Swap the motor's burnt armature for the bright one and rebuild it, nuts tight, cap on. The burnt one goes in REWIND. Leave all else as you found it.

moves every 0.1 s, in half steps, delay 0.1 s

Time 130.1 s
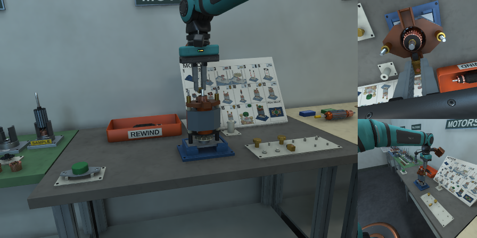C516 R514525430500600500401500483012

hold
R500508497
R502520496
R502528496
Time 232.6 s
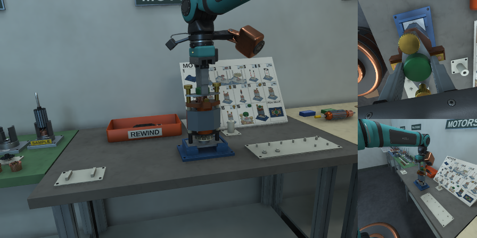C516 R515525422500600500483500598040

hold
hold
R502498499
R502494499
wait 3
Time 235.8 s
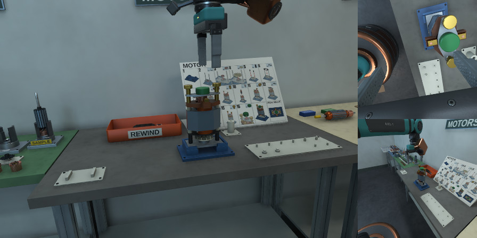C516 R518505405500600500483500598110

hold
hold
hold
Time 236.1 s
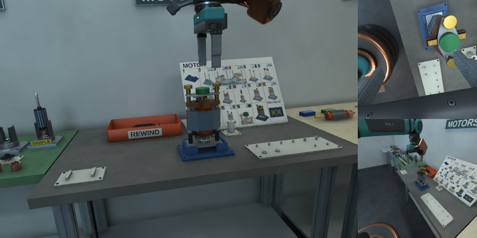C516 R518505405500600500483500598110

hold
hold
hold
hold
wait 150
done
